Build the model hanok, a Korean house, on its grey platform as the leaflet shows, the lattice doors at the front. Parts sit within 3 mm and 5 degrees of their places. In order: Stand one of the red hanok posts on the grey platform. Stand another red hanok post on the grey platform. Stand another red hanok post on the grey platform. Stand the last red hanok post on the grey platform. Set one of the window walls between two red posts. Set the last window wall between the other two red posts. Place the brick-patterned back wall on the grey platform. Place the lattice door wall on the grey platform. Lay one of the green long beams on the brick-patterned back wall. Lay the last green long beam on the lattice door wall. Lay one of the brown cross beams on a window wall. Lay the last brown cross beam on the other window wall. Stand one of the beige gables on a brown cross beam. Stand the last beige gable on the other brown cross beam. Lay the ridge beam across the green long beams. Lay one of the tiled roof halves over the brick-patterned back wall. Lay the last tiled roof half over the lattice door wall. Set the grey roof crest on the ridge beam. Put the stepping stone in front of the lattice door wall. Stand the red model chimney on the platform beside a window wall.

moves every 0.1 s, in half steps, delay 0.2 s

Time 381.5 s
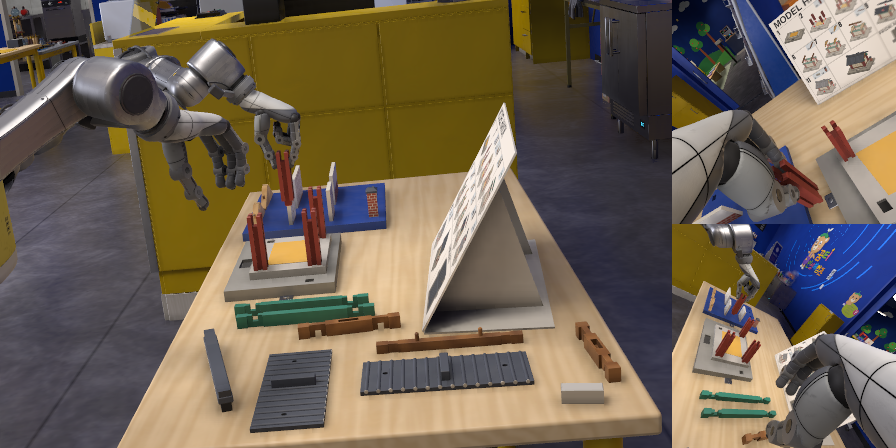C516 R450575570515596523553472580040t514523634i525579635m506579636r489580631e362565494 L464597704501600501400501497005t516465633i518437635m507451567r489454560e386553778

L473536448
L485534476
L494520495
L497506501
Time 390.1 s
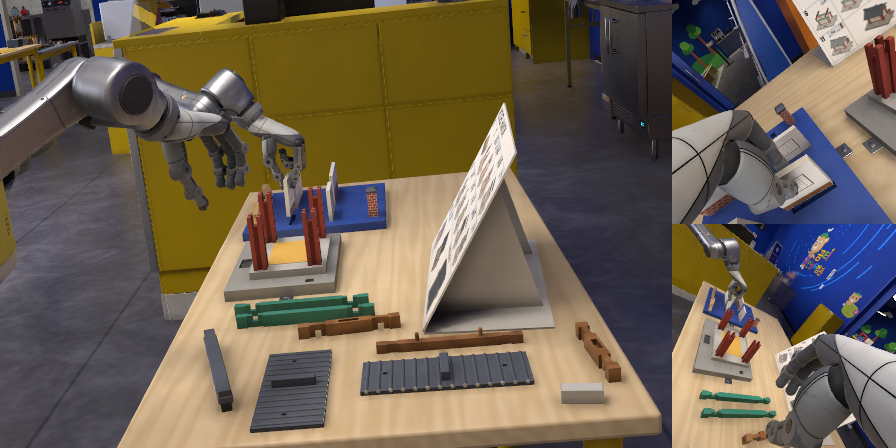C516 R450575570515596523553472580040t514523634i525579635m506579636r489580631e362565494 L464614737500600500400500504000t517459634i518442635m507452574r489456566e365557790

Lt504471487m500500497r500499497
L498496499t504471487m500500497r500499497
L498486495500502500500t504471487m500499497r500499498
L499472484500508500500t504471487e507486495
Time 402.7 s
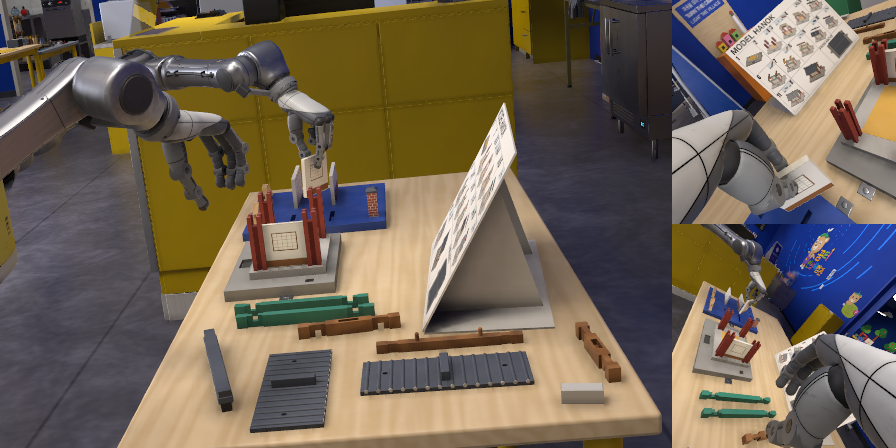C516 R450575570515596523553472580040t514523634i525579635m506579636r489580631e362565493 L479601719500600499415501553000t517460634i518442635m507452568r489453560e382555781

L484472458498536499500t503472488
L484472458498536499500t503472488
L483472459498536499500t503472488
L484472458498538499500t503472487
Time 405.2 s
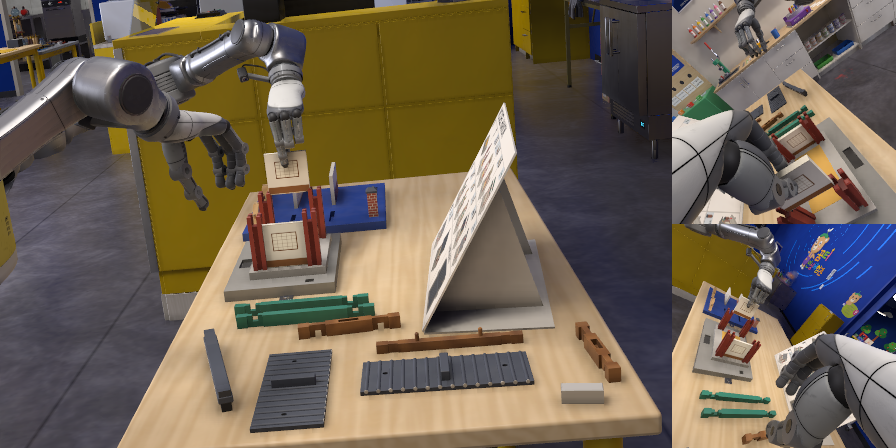C516 R450575570515596523553472580040t514523634i525579635m506579636r489580631e362565494 L468592686500600493498507600000t517459634i518442635m507452568r489453560e401559765

L497562501t504472488
L497562501t504472487
L496558503t504472487
L497548501t504472487
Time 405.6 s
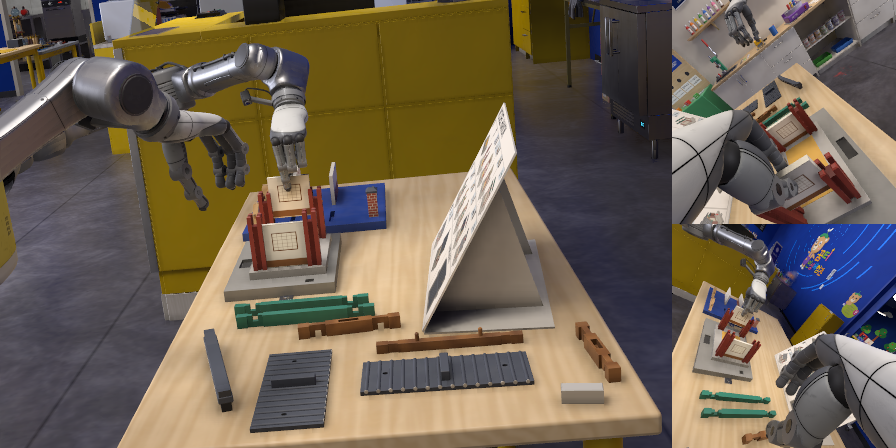C516 R450575570515596523553472580040t514523634i525579635m506579636r489580631e362566494 L467604686500600493498507600000t517460634i518442635m507452568r489453560e401563766

L497534501t504472488
L497522501t504473488
Lt504473488
L499502502t504472488
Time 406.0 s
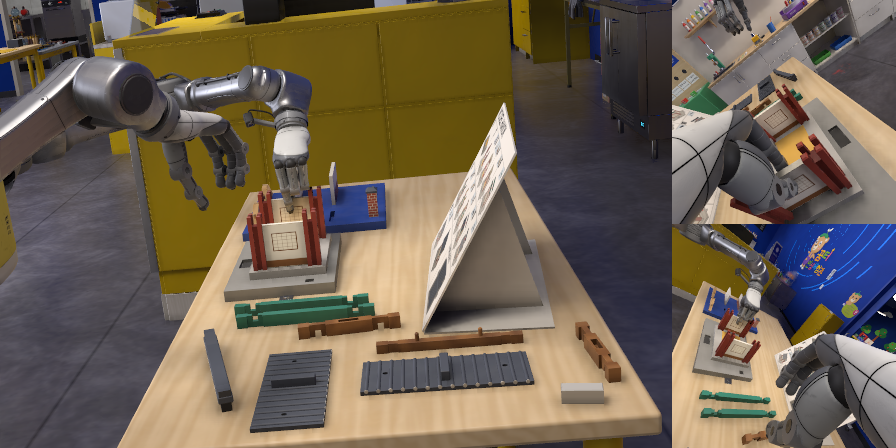C516 R450575570515596523553472580040t514523634i525579635m506579636r489580631e362566494 L467614686500600493499507600000t517459634i518442635m507452568r489453560e401569767

Lt504472488
Lt504473488
Lt503479491i504523489
Lt501493498i501508497
Lt500501500i500499500
hold
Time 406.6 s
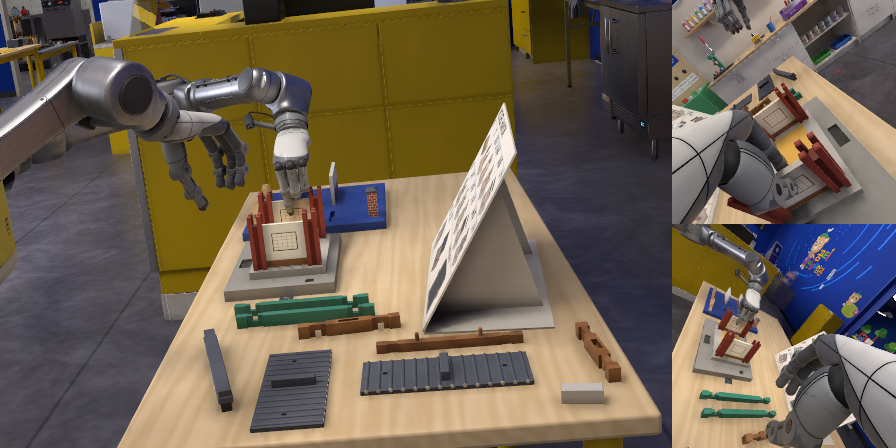C516 R450575570515596523553472580040t514523634i525579635m506579636r489580631e362566494 L467614686501600493499507600000t517460634i518442635m507452568r489453560e401570767

Li500499500
L499498502t500500499
Lt500502500i500497500
L497496501t499506500i499492500m500501503r500502503
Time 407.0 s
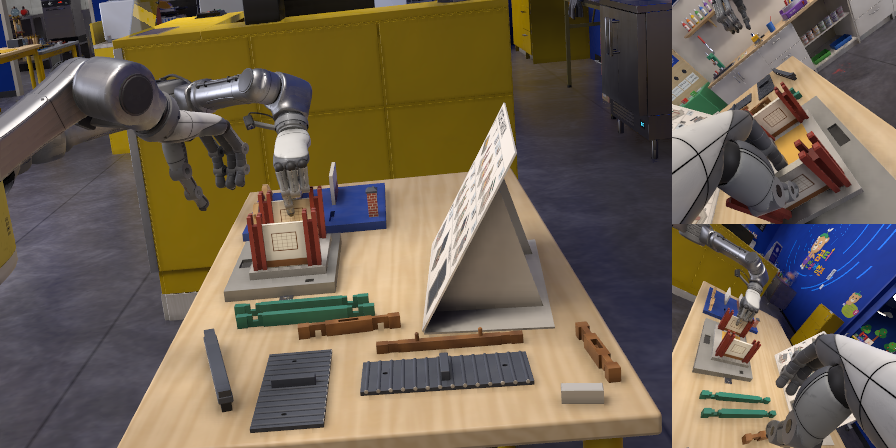C516 R450575570515596523553472580040t514523634i525579635m506579636r489580631e362566494 L467615686500600493499507600000t517462634i518440636m507452568r489453560e401570767

L497494501t498510500i498488499m500500505r500503507
Lt498511501i498488500m500503506r500503507
L497492501t499507500i499492500m500501507r500501506
L497476501m500499505r500500504
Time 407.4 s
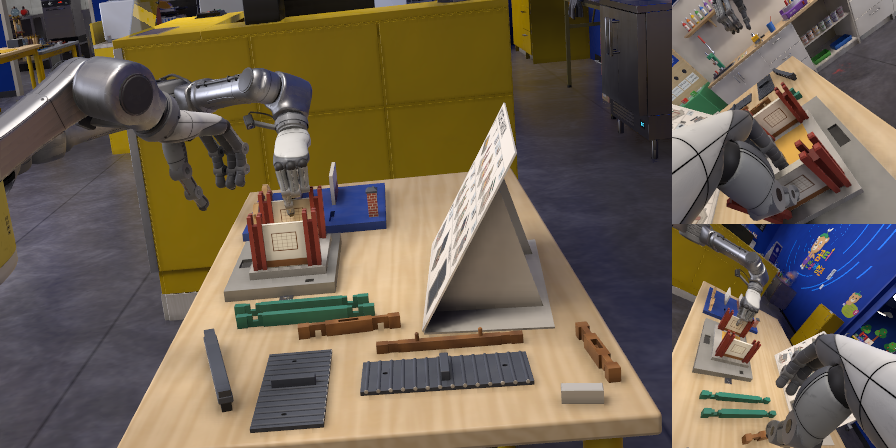C516 R450575570515596523553472580040t514523634i525579635m506579636r489580631e362566494 L467614686500600493498507600008t516467634i517433635m507452571r489455563e401570767

L498456504t500501500m500499504r500500503e502478496
L503438520500492500500e494464503
L506434539500482500500m500500502r500500501
L509456561501472503500m500500502
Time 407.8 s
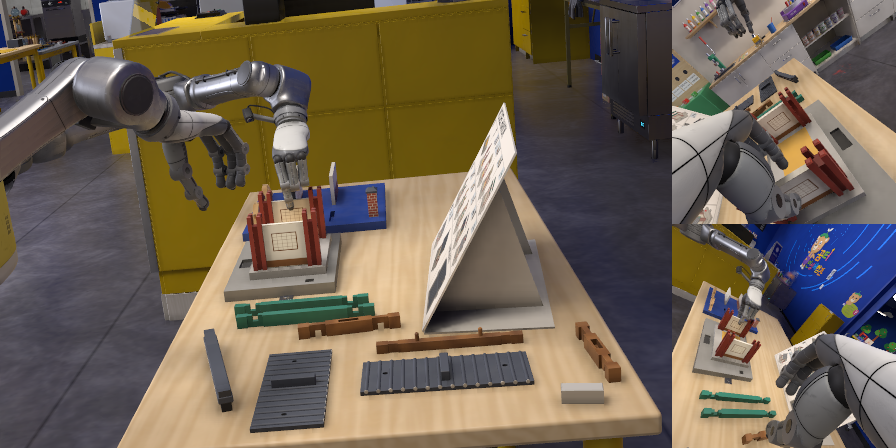C516 R450575570515596523553472580040t514523634i525579635m506579636r489580631e362565493 L467610686501600493498507600019t515474634i516425635m507453577r489456570e400567767

L513482574501466503500
L515498580501462503500
L514502582502462501500
L514502582502462501500e459488531
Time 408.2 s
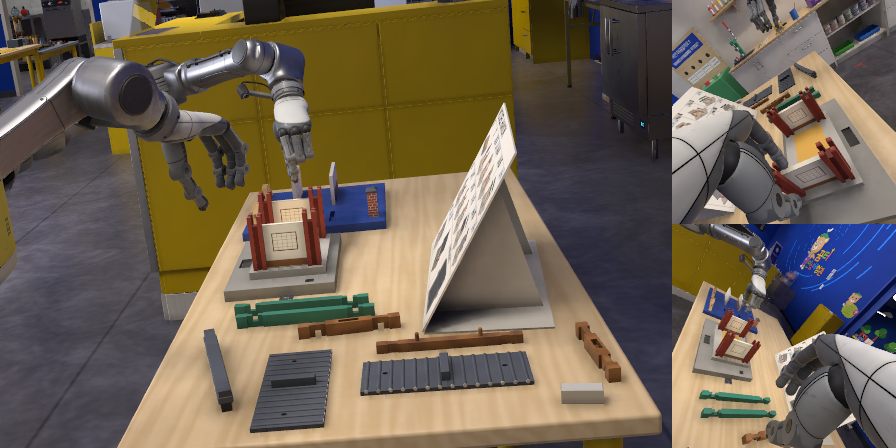C516 R450575570515596523553472580040t514523634i525579635m506579636r489580631e362566494 L470600698500600494480506598019t514475634i516424635m507453580r489456571e394561772

L515502580502462501500e467486524
L515500580502462501500e466490523
L514502582502462501500e469492520
L512502581502462501500
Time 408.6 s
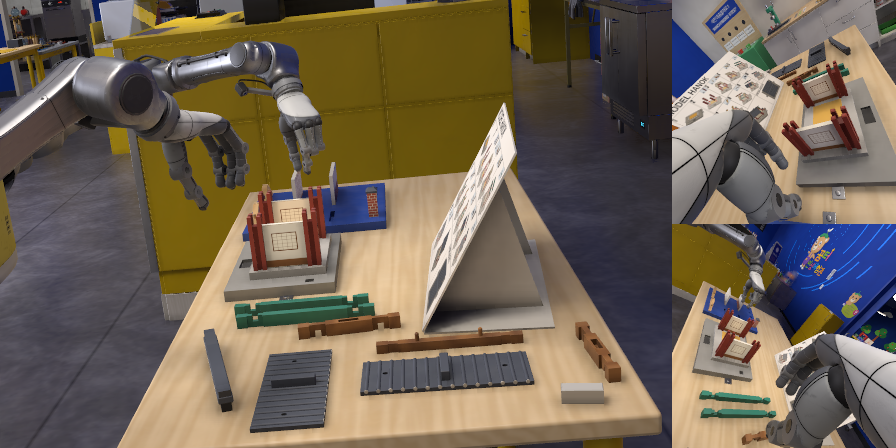C516 R450575570515596523553472580040t514523634i525579635m506579636r489580631e362565493 L474601715500600495453505588019t514475634i516424635m507453580r489456571e386559779

L513502579502462501500
L515502580503462499500
L515502580504462500500
L513502579502462501500
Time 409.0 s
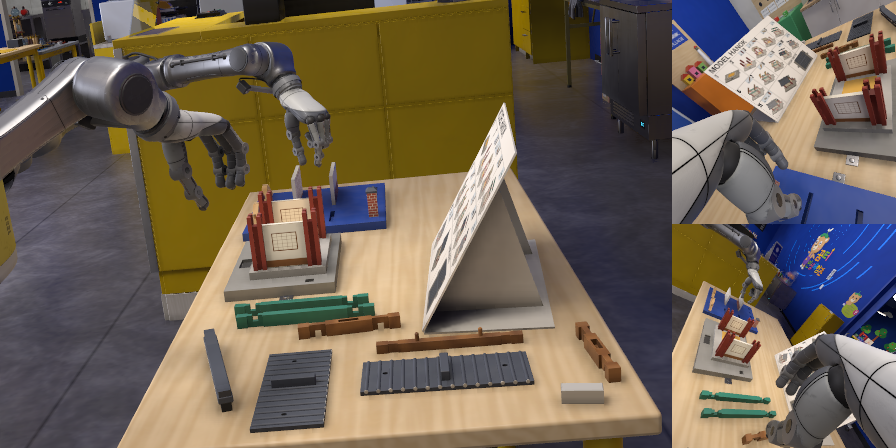C516 R450575570515596523553472580040t514523634i525579635m506579636r489580631e362565493 L477602732500600496430503571019t514475634i516424635m507453580r489456571e378557784

L515500580502462501500
L516502578503462499500
L516502578503462499500e492494503
L513502579503462499500
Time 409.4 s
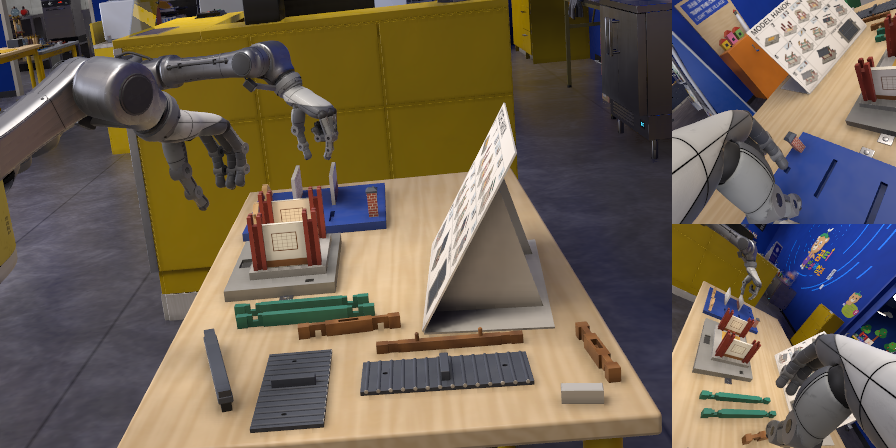C516 R450575570515596523553472580040t514523634i525579635m506579636r489580631e362565493 L481602749500600497413502549019t514475634i516424635m507453580r489456571e374557786

L513502579504462500500
L514508577504462502500
L513514570502466501500
L510524546503476499500
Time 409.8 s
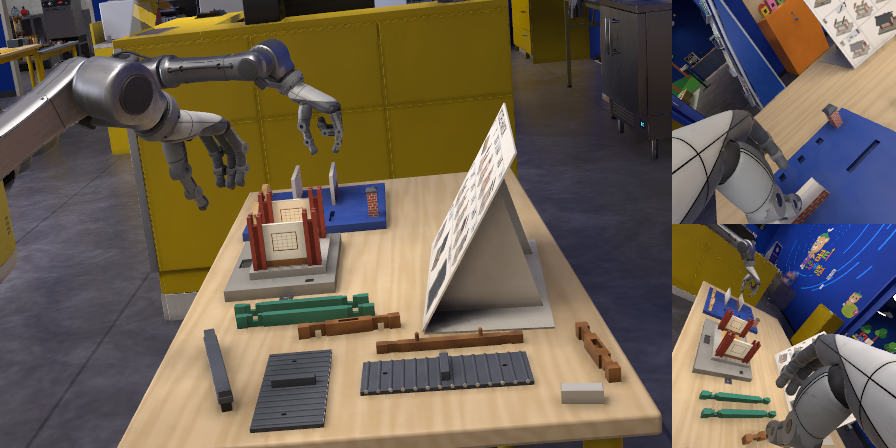C516 R450575570515596523553472580040t514523634i525579635m506579636r489580631e362565494 L484603767500600499402501522019t514475634i516424635m507453580r489456571e372556787

L502530522503488499500
L500522504
hold
hold
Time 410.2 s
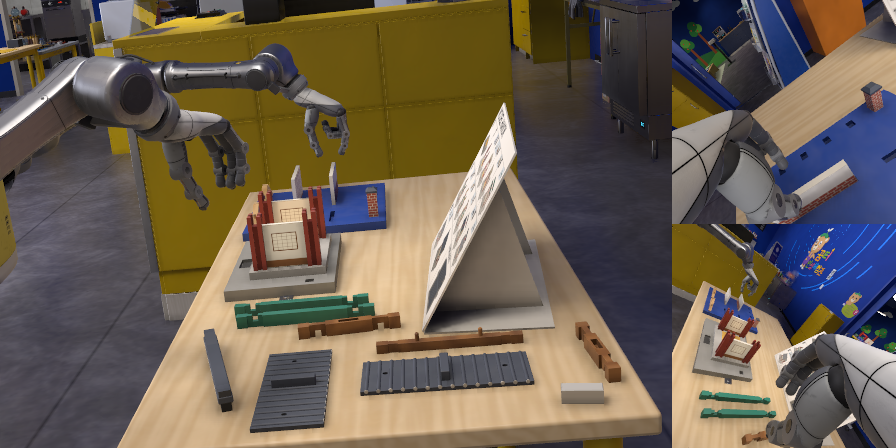C516 R450575570515596523553472580040t514523634i525579635m506579636r489580631e362565494 L486608777500600499400500504019t514475634i516424635m507453580r489456571e373558787

hold
L496508500t501496500i500504500
L496522498t501495500i500505500
L498540499t501495500i500505500
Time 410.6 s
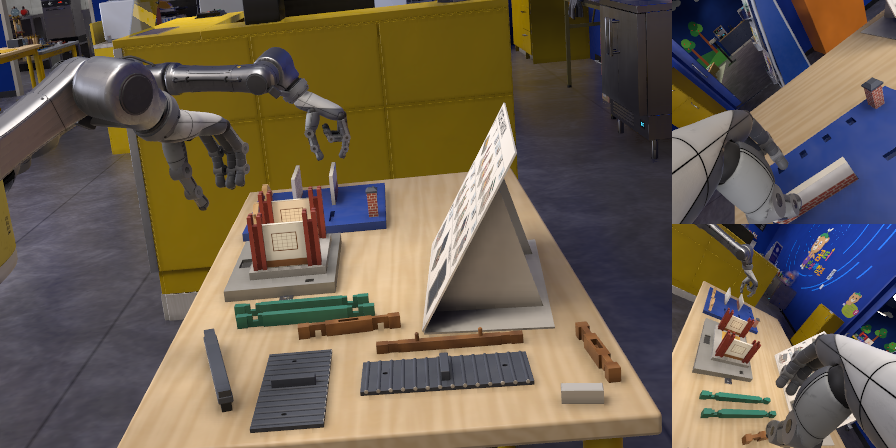C516 R450575570515596523553472580040t514523634i525579635m506579636r489580631e362565494 L487609777500600500400500504019t514475634i516424635m507453580r489456571e373558787

L498552499t501496500i500505500
L498546499t500496500i500505500e503514499
L497530501t500496500i500505500
L498512499t501496500i501506500
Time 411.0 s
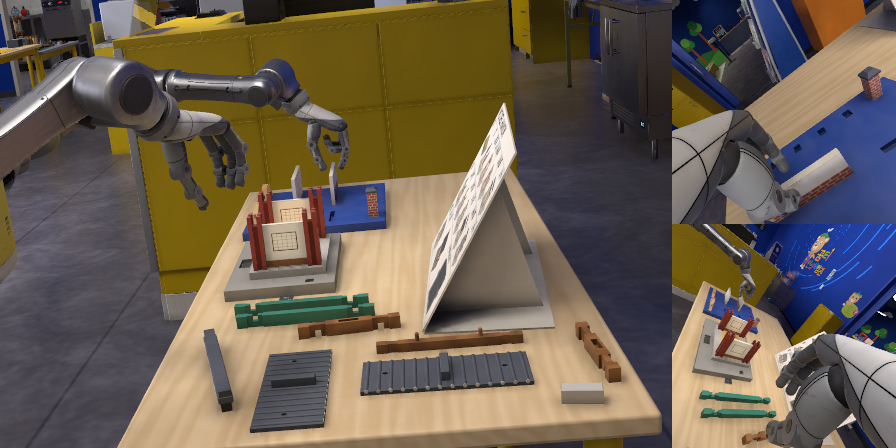C516 R450575570515596523553472580040t514523634i525579635m506579636r489580631e362565494 L486617777500600500400500504011t515469634i516430636m507453580r489456571e373561787

Lt501496500i501506500
L498498499t501496500i501506500
Lt501496500i501506500
Lt501496500i501506500
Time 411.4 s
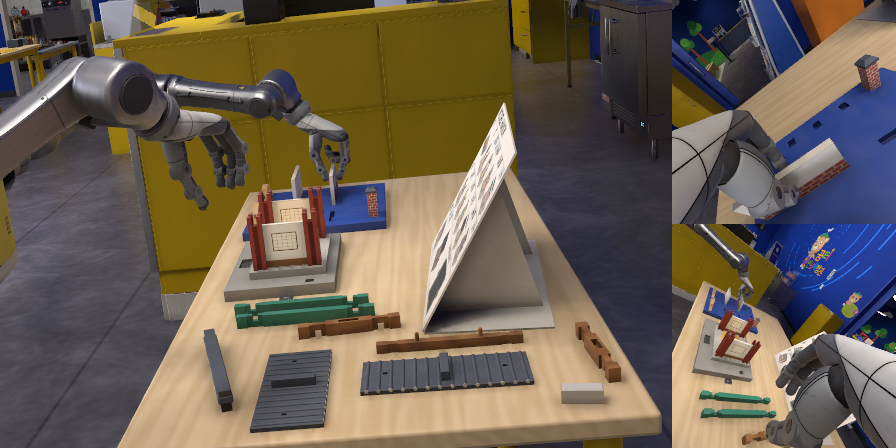C516 R450575570515596523553472580040t514523634i525579635m506579636r489580631e362565493 L486622777500600500400500504003t516464634i517437636m507453580r489456571e373562787

Lt500499500i500502499
Lt501488496i502513495m500500498r500500499
Lt502477490i504523488m500500496r500500497
L498490499t504467485i506527484
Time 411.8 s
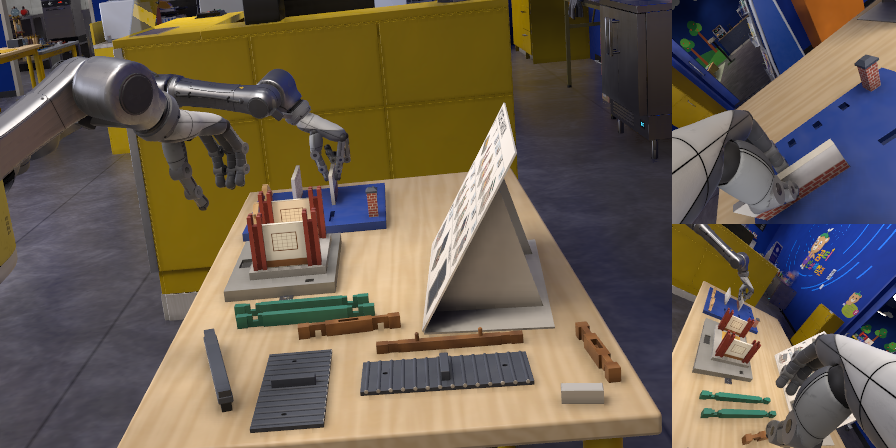C516 R450575570515596523553472580040t514523634i525579635m506579636r489580631e362565494 L486622777500600500400500504000t516462635i518441637m507453580r489456571e373562787

L498480499t504468485m500500497r500500497
L497468501t504469486i506531484m500500497r500500497
L497462501t503470487m500500497r500500497
L498466499t503471487m500500497r500499497
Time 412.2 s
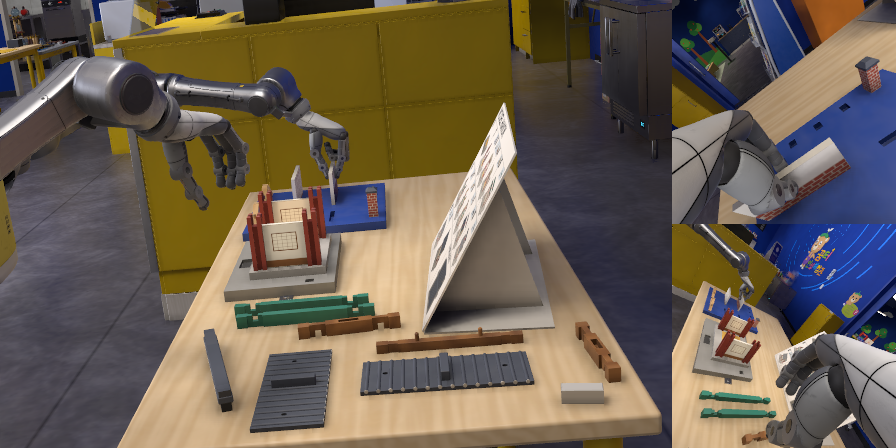C516 R450575570515596523553472580040t514523634i525579635m506579636r489580631e362565494 L486620777500600500400500504000t517460633i518442635m507453576r489456568e373562787

L498474499t503470487m500500497r500499497
L498484499t503470487m500500497r500499497
Lt503470487m500500497r500499497
Lt503470487m500499497
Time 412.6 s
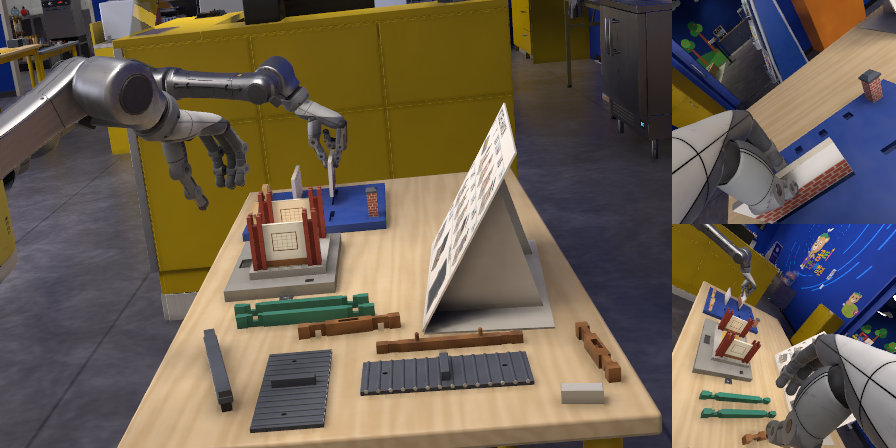C516 R450575570515596523553472580040t514523634i525579635m506579636r489580631e362565494 L486614777500600500400500504000t517460634i518442636m507453572r489455564e373560787

Lt503470486r500499498
L498496499t503470486m500499498r500499499
L498486490t503470487
L497474476t503470487
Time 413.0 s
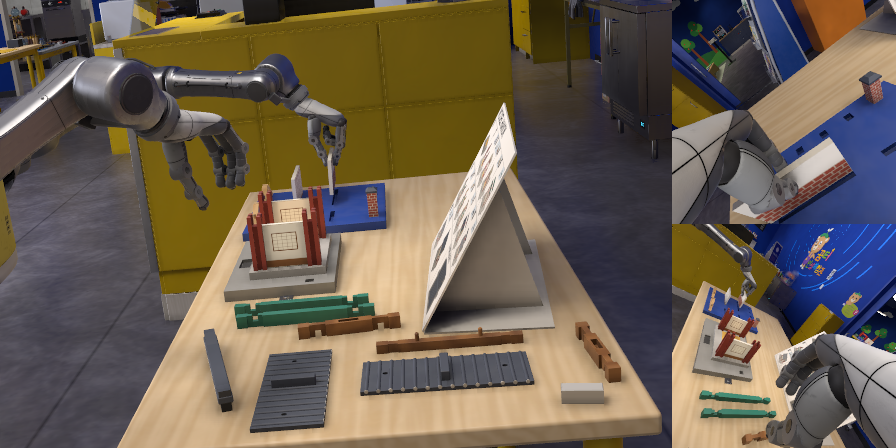C516 R450575570515596523553472580040t514523634i525579635m506579636r489580631e362565494 L486613777500600500400500504000t517460634i518442636m507452568r489454560e373559787

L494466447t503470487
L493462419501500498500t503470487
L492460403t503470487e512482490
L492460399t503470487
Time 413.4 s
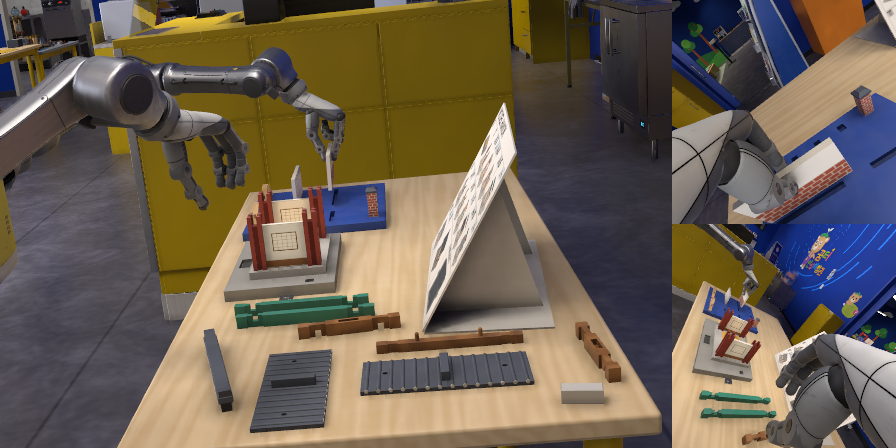C516 R450575570515596523553473580040t514523634i525579635m506579636r489580631e362565494 L486608770500600500400500504000t517460634i518442636m507452568r489454560e373558787

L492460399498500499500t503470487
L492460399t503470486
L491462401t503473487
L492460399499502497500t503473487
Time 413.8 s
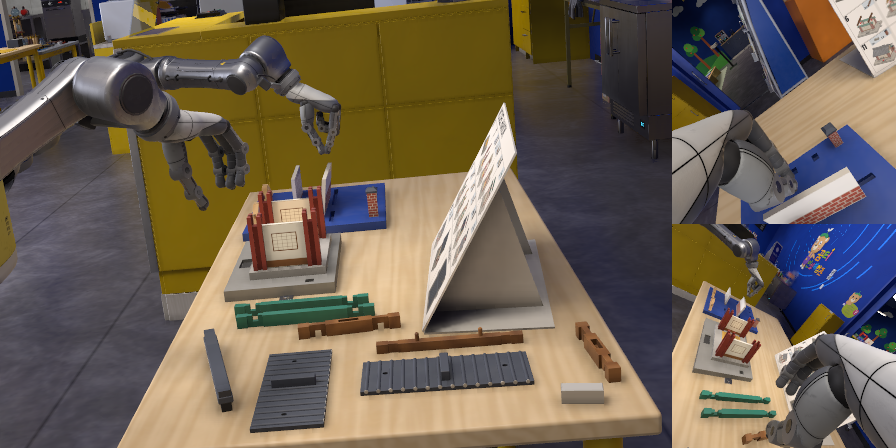C516 R450575570515596523553472580040t514523634i525579635m506579636r489580631e362565494 L484600748502600500400502503000t518456633i518447635m507452567r489454560e375554785

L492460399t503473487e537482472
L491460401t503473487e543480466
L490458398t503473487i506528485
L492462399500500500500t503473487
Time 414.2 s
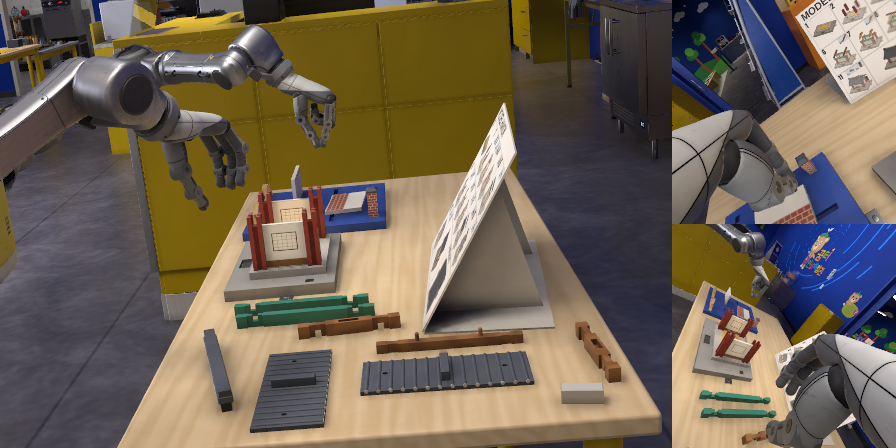C516 R450575570515596523553473580040t514523634i525579635m506579636r489580631e362565494 L483591727503600500400503504000t518456633i518446635m507452567r489454560e382552780

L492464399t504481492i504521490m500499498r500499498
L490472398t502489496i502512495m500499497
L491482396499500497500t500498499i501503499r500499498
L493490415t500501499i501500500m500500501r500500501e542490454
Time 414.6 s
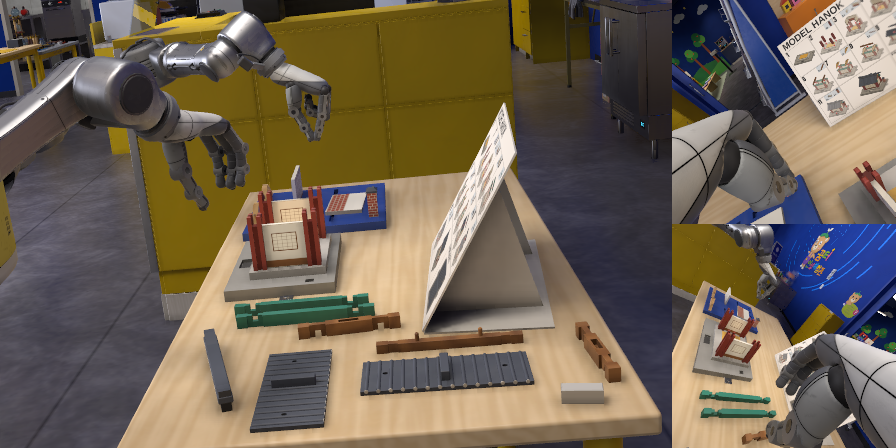C516 R450575570515596523553472580040t514523634i525579635m506579636r489580631e362566494 L481584704503600500400503504000t518456633i518446635m507451566r489453559e392549772

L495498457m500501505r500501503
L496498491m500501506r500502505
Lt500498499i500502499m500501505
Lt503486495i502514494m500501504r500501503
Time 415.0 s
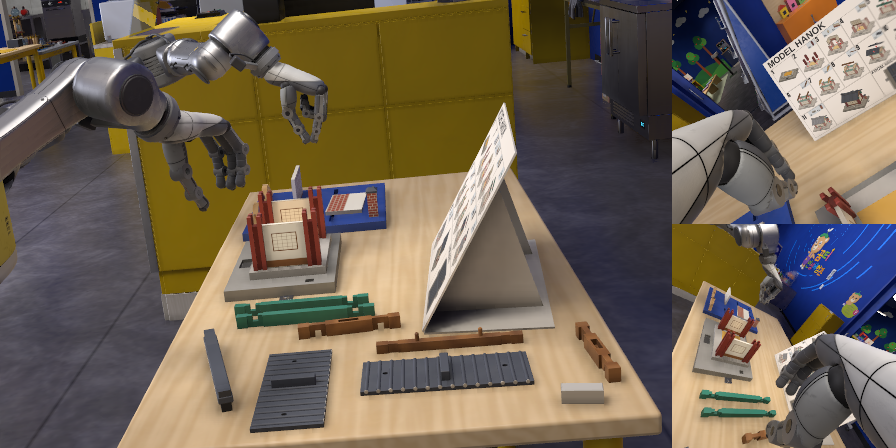C516 R450575570515596523553472580040t514523634i525579635m506579636r489580631e362565494 L481582690504600500400504504000t517459633i519445635m507452568r489453560e400546763

Lt499505501i499498501m499501510r500502509
L498496504t499507501i499488501m499500507r500501506
L500488513t498510501i497485501m500500506r500501506
L503488529497500501500t498510500i497485500m500500502
